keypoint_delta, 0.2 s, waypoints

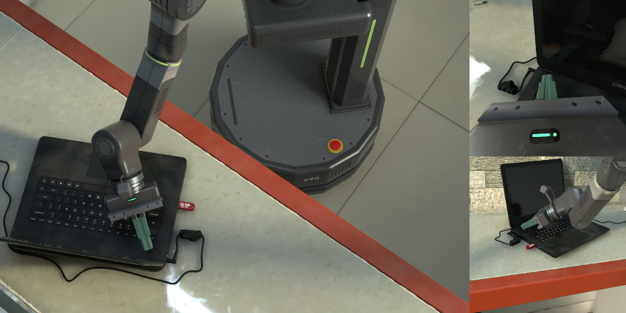R -209 1509 454, 25 59 -77, -95 0 -31, 0. Camera 1543, -1 92 40, 100 2 0

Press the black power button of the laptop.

R500505500
